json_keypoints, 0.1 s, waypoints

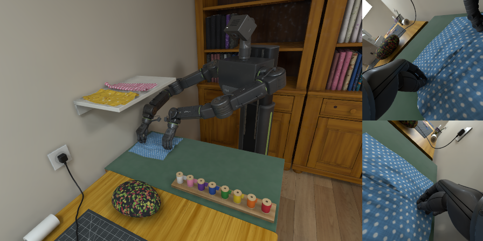R 630 -287 13, 1 1 -100, 96 28 1, 0, tips 12 39 105, 18 48 106, 3 56 105, -11 40 102, -24 41 92. L 554 -129 12, 0 0 -100, -93 -36 1, 0, tips 13 -49 100, 18 -57 105, 3 -50 104, -11 -51 103, -24 -52 92. Base. Camera 1018 740 673, -49 -74 -45, -81 59 -9
{"right": {"points": [629.8, -287.4, 133.0, 620.8, -289.4, 13.0, 640.0, -283.8, 13.1], "thumb": [11.7, 39.5, 104.6], "index": [17.9, 47.7, 106.3], "middle": [3.1, 56.3, 105.5], "ring": [-11.0, 39.6, 102.5], "little": [-23.6, 41.5, 91.8]}, "left": {"points": [554.9, -129.0, 132.0, 545.1, -133.0, 12.0, 563.7, -125.8, 11.9], "thumb": [13.5, -48.6, 100.2], "index": [17.7, -56.6, 104.8], "middle": [3.4, -49.6, 104.0], "ring": [-10.7, -50.7, 102.6], "little": [-23.7, -51.8, 92.0]}, "base": [0.0, 0.0, 0.000]}

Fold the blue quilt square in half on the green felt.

{"right": {"points": [629.7, -287.3, 127.6, 619.6, -289.8, 7.6, 638.8, -284.2, 7.6], "thumb": [12.4, 41.3, 104.1], "index": [17.8, 44.6, 105.4], "middle": [3.1, 53.3, 105.3], "ring": [-10.8, 38.5, 102.2], "little": [-23.6, 39.4, 92.1]}, "left": {"points": [555.3, -127.4, 128.5, 545.1, -131.8, 8.6, 563.7, -124.6, 8.4], "thumb": [12.6, -40.5, 103.8], "index": [17.8, -54.8, 105.2], "middle": [3.6, -48.0, 105.1], "ring": [-10.6, -45.6, 102.6], "little": [-23.6, -46.7, 92.0]}, "base": [-0.2, 0.0, 0.000]}
